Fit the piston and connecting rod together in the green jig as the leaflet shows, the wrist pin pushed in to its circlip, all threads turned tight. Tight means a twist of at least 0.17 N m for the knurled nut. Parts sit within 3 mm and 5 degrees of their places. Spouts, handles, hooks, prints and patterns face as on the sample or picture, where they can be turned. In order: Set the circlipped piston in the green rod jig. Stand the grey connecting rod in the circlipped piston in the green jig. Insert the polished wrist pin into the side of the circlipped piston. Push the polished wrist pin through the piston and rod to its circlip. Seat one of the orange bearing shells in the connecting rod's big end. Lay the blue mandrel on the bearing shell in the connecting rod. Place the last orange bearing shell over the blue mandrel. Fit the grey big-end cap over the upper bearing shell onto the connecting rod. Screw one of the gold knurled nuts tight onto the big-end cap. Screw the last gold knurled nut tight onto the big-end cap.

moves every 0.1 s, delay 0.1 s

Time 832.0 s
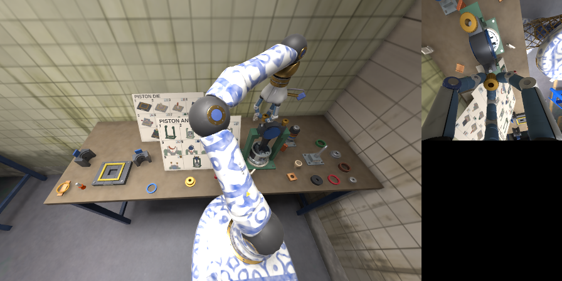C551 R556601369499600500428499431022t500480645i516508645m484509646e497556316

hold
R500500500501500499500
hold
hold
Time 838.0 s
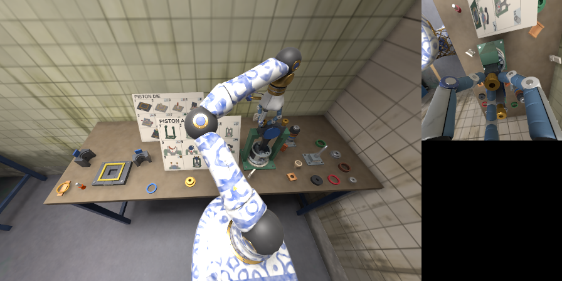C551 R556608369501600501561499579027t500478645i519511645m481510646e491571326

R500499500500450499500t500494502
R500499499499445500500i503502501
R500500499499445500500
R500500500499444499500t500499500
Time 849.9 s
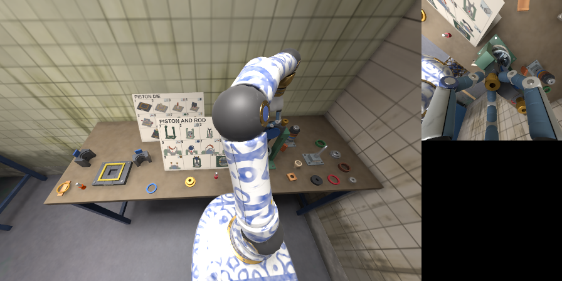C551 R556608369501600501592499538030t500476646i519511646m480512645e511540300

Rt500500501i500500501m499500501
Ri503501502
Rt500501500i496498499m502499500
Rt500510496i487492494m512493495
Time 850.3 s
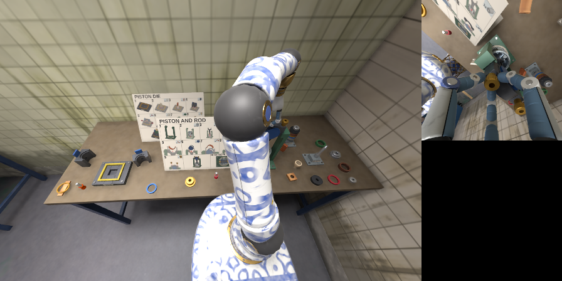C551 R556608369501600501592499539029t500477646i519511646m481511646e511540300

Rt500516493i480488489m519489490
Rt500511495i484491491m514492492
Rt500507497i488493494m510495495
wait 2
R499499499500522500500t500508497i487493494e489506506
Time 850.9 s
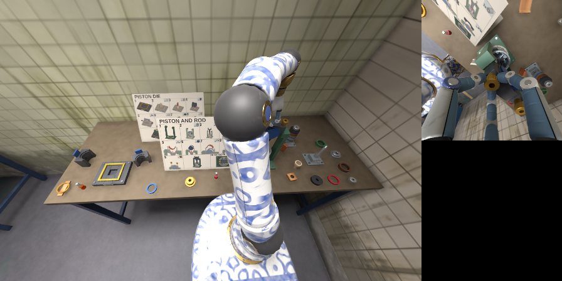C551 R556608369501600501592499538022t500481645i517510645m485509644e511540300

R499499499501544500500
R499499500501553500500t500509496i485492492m511493494
R500499500501554500500t500511495i483491491m513492493e480517516
R500499500501554500500t500512494i481490489m515491491
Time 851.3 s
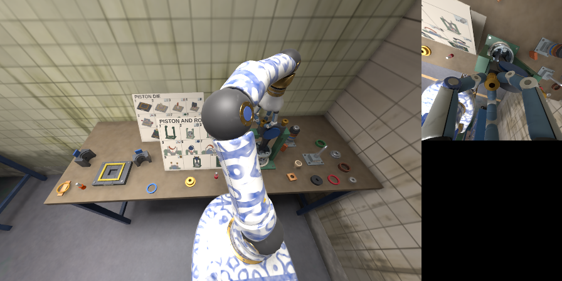C551 R556608369501600501595500470022t500481645i517509646m485509645e503545306

R499499500501554500500
R500499499501554501500
R500499500501554501500e485521519
R500498500500554501500
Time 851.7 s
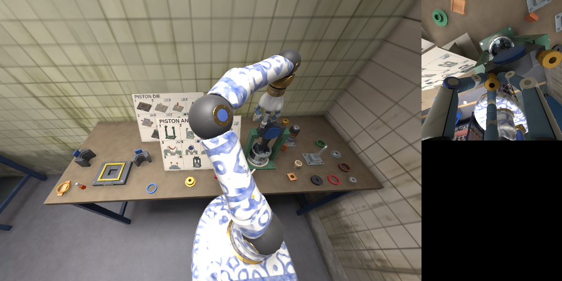C551 R556608369501600502545502411021t500481645i516510646m485508644e496554312

R499498500500554500500
R500498499501554500500
R500498499501554500500e492522516
R500498500501554501500
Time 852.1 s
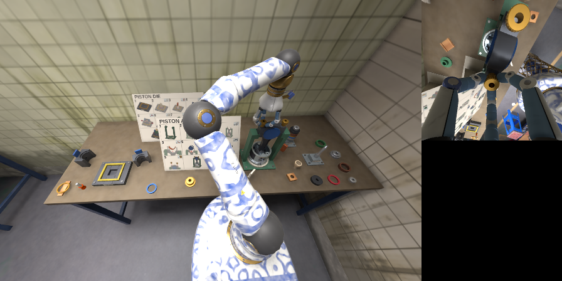C551 R556608369501600502468502405021t500480645i516509645m485508644e492563319

R500498500501553501500e497512509
R500498499500554501500e499502502
R500498499500554500500e500501501
R500498499501554500500e500500500
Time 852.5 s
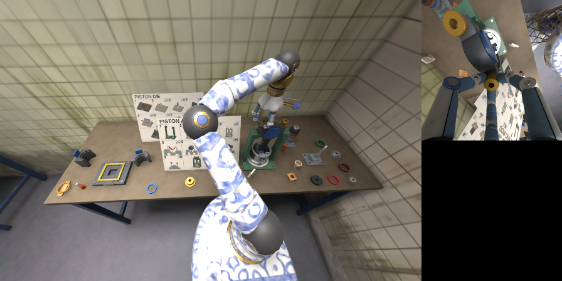C551 R556609369501600501410502456021t500480645i516509645m484508644e491566322

R500498499501554500500e500498498
R500498499501554501500t500513494i483490490m515493492e501501501
R500498499501554501500e501500501
R499498499501554501500e501498499
